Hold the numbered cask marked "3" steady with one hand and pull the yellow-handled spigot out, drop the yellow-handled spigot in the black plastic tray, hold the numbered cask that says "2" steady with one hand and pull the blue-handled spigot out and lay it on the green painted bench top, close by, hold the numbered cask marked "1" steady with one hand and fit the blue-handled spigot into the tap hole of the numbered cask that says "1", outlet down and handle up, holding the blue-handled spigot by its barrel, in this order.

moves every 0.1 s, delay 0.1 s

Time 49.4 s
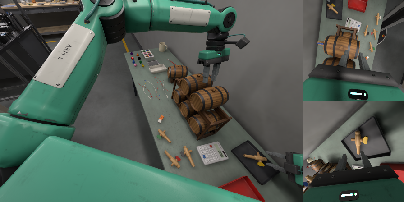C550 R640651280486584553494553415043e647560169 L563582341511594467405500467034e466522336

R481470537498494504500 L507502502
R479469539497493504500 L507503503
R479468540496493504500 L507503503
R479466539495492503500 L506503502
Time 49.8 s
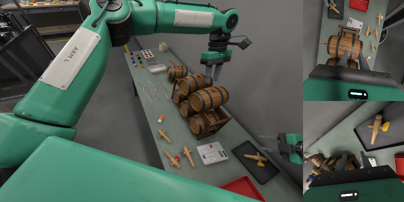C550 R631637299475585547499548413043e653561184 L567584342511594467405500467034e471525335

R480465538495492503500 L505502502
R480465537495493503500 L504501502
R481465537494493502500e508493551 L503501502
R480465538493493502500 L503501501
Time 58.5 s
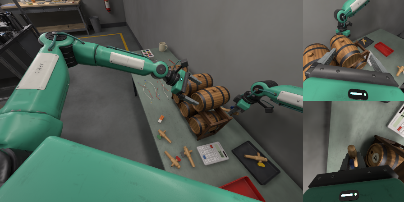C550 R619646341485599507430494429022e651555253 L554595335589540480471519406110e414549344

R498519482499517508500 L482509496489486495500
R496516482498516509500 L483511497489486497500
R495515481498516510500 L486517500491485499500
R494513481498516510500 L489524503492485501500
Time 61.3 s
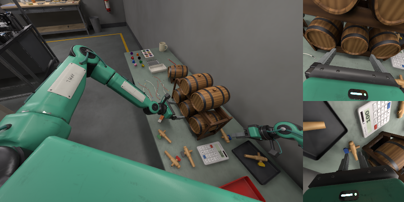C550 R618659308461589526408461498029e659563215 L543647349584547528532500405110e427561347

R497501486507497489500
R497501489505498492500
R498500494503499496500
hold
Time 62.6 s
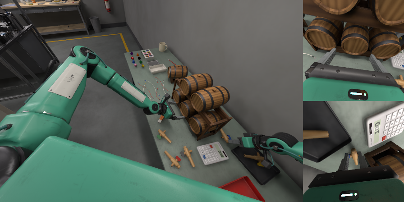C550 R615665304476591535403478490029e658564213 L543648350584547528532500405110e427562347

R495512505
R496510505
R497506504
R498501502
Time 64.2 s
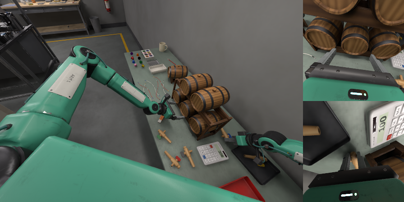C550 R614669309477590537403480489022e658566219 L543648349584547528532500405110e427562347

R512484542511491493500
R509486546512490491500
R506489545513490491500
R502490543513489492500
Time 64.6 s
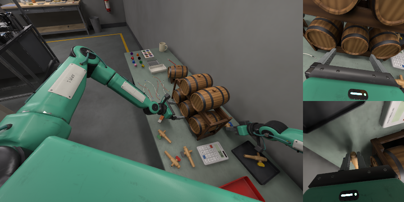C550 R619662326480586547404492474022e658564226 L543648350584547528532500405110e427562347

R500492540512488492500e495501529
R498493536512488491500e494501529
R497493533512489491500
R497494529512489491500
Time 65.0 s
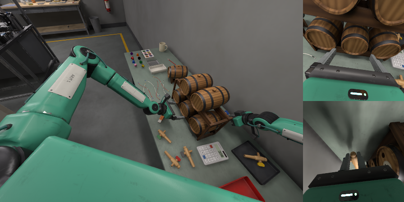C550 R620659343480579559410509458022e656565237 L543648349584547528532500405110e427562347

R497494525511488492500
R496495522511488492500
R496495521512489491500
R496496517512489491500
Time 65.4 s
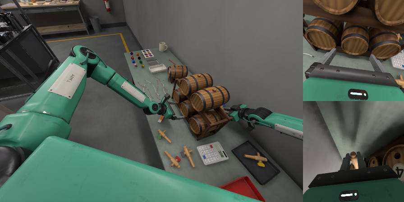C550 R619657355478570568421528446022e654566244 L543648349584547528532500405110e427562347

R496495515512489491500
R497495513512489491500
R496496511512489491500
R497495509512489491500
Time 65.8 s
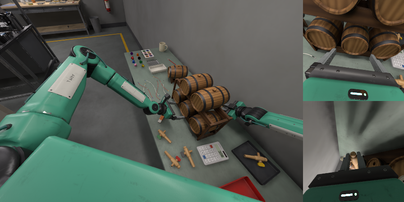C550 R618656362475561575435548440022e653570246 L543648349584547528532500405110e427562347

R497496507512490491500
R497495507512490491500
R497496505512490491500
R497496505513490491500
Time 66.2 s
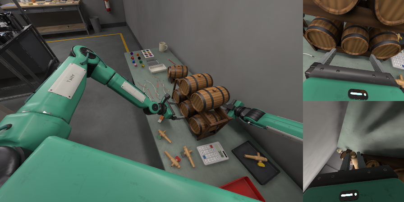C550 R617654366470551581453566441022e652575246 L543648349584547528532500405110e427562347

R497497503513491491500
R497496503513491491500
R497496502514491491500
R497497501514491491500
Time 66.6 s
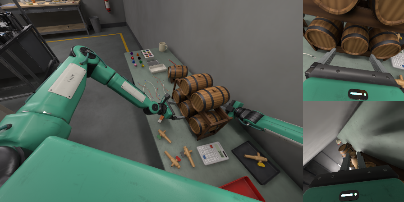C550 R616653369463537585473583452022e651582244 L543648349584547528532500405110e427562347

R497497501514492491500
R497496501514493491500
R498496500514493491500
R498496500514493491500
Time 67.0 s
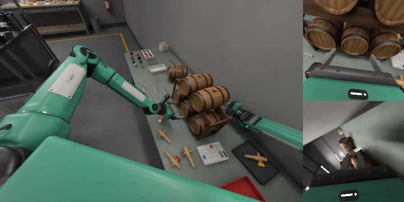C550 R615652369458526587488593466022e650587244 L543648349584547528532500405110e427562347

R498498499514494492500
R498502500511496493500
R498505500508497495500
R498506499505498497500
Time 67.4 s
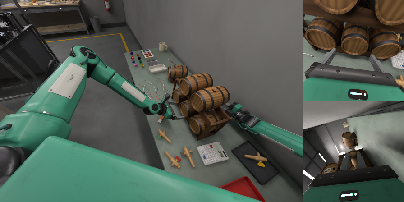C550 R615652369453515587502599484022e649592244 L543648349584547528532500405110e427562347

R499505499502499499500
R498503499
hold
hold
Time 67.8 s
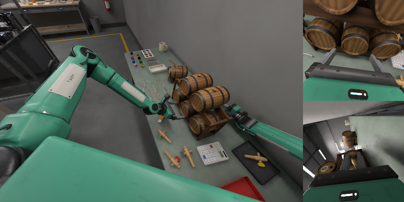C550 R615655369451512586504599489022e647595245 L543648349584547528532500405110e427562347

hold
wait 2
R500498500
hold
hold
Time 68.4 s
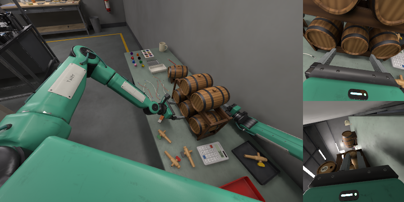C550 R615655370451512586504599489022e647594245 L543648349584547528532500405110e427562347

hold
R498500499502500501500 L503501500
R498502498505499502500 L508503501500500501500
R497505498508499503500 L513504502
R497506498509499503500 L515505504501499501500
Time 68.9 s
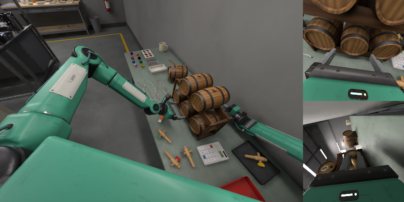C550 R615655370450508586503600492022e647596246 L545649350584547528532500405110e430562347

R495504499507498502500 L514503503
R495501500504497501500 L512500503
R494500500502497501500 L509499503
R495499500 L506499502e508501500
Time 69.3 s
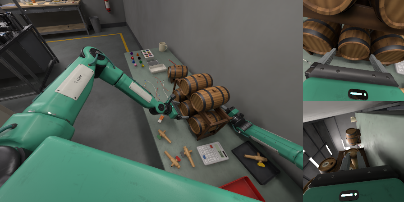C550 R613658369448498585499600502022e643602248 L552650351583548529533501405110e436563347

Le505500500
hold
hold
L499499500500500499483
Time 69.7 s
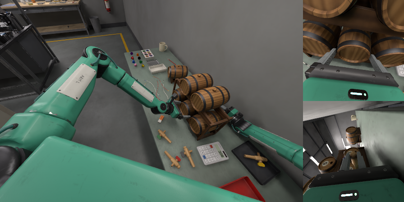C550 R612658370447497585499600502022e642602249 L554650352583548529533501405110e438563347

hold
L498499499500500500500
hold
hold
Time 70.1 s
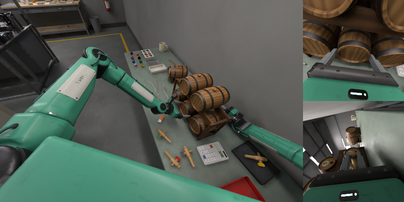C550 R612658370447497585499600502022e643602249 L554650352583547529533500405104e438563347

hold
R498498499500499500500
R497498499
R495498500500498500500
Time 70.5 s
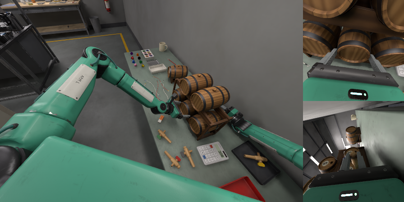C550 R612658369446497584499600502022e642602249 L554650352583547529533500405104e438563347

R494499500500497499500
R493499500500497499500
R493498500500497500500
R492498499
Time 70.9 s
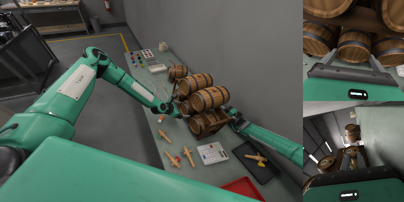C550 R610658370443498582499600502022e642602250 L554650352583547529533500405104e438563347

R493498499501498500500
R494499499501498500500
R497499500500498500500
hold
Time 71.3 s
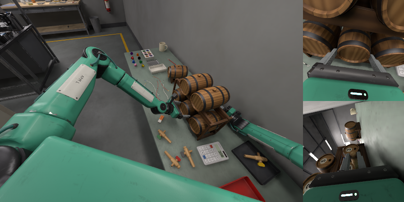C550 R608658370440497580499600503022e641602251 L554650352583547529533500405104e438563347

R499498499
hold
R496498499500499500500
R491499500500496500500
R487499500500495500500e495497513
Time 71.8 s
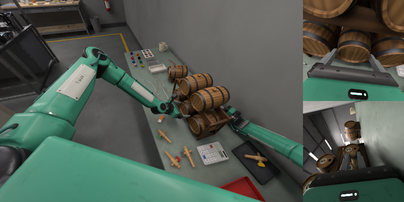C550 R607658370440497580499600503022e641601252 L554650352583547529533500405104e438563347

R484498499500495499500e496495514
R484498498500496499500e497496510 L500500500
R486498497500497500500 L501500500
R484499496 L502500500
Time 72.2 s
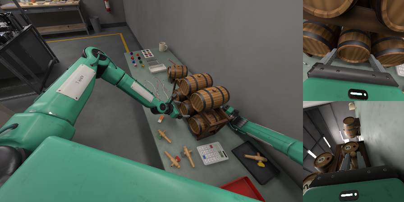C550 R604658370436498577500600502022e641600255 L553650352583547529532500405104e437563347

R482499495498497500500 L503500501
R482499495495497499500
R485499496493497498500 L504500501
hold
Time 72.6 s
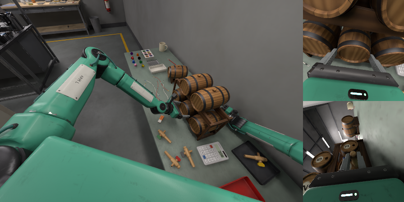C550 R602658369436501577500600499022e642598254 L553650352583547528532500405104e437563347

R490499497501498500500
R490498497505498502500
R490498497507497502500
R491498498506497502500
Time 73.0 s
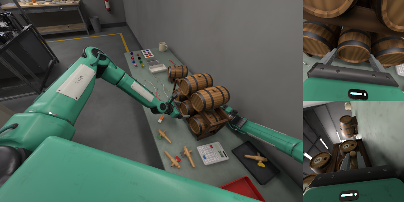C550 R601658369436501577500600499022e642599254 L553650352583547528532500405104e437563347

hold
hold
R494498498 L502500501
R497498499 L501500500
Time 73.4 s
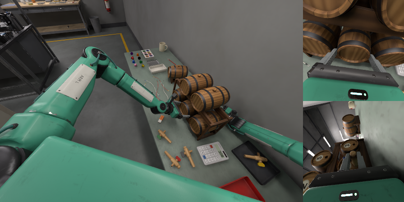C550 R601658369436498576499600502022e641600254 L553650352583548528532500405104e438563347

R499498500 L500500500
R501499501
hold
R501498500
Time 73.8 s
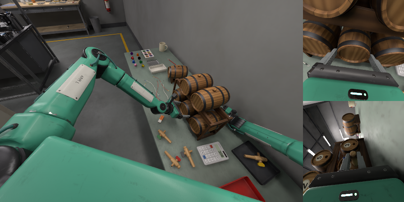C550 R601658369434497575499600502022e641600256 L554650352583547529532500405104e438563347

hold
hold
R500499499500501500510
R500499499500501500509
hold
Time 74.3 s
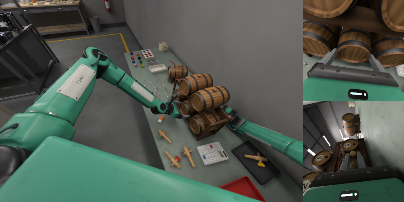C550 R601658369434497575499600502026e641600256 L554650352583547529532501405104e438563347

hold
R500497499 L499499499500500500510
R502498498
R506498495498501499500
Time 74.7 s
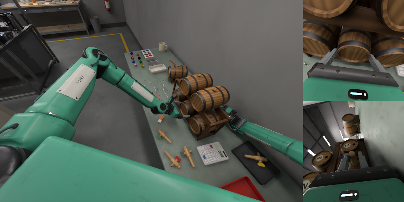C550 R601658369434497575499600502031e641600255 L554650352583547529532500405110e438563347

R509497491496502498500
R511495486494502498500 L496499498
R511493482492502497500 L492499497
R510486479492502497500 L486496495
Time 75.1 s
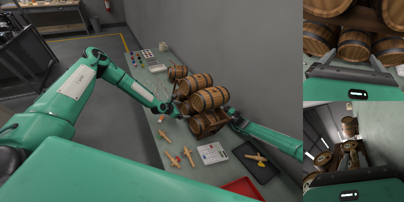C550 R605657366436503577501600497031e644596251 L553650352583547529532501405110e437563347

R508479478493502497500 L481492493e486492500
R507473477495501498500 L476486491
R506468477497500499500 L473478490
R505467478498499499500 L471472490
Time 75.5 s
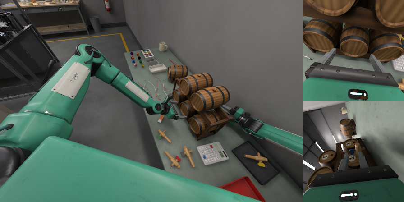C550 R610649357439513578504599486031e652585240 L546647349583547529532501405110e431559347

R504468480498499499500 L470469489
R504473483 L474473490
R503481487499500500500 L481480493e483481495
R501489493 L490488497
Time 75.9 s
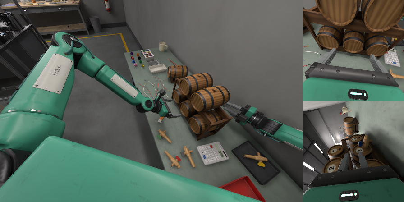C550 R612636349439517577506598484031e657575229 L534635345583547529532501405110e418549345

L496495499
R499499499
hold
hold
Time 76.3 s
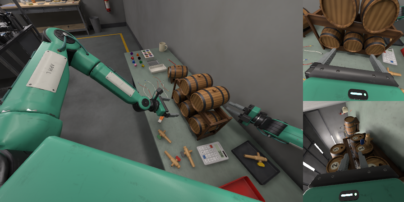C550 R613634347439517577505598483031e657573227 L531633345583548529532501405110e416546344

hold
L499499499
hold
hold
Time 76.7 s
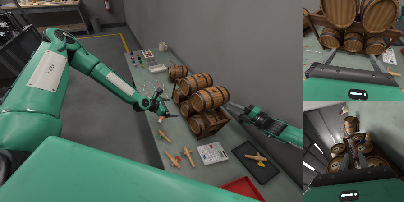C550 R613634347439517577505598483031e657573227 L531633345583547529532501405110e416546344

L499499499
hold
hold
hold
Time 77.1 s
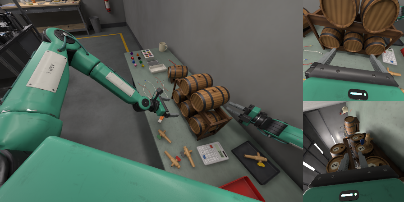C550 R613634347439517577505598483031e657573227 L531633344583547529532501405110e416546344

done
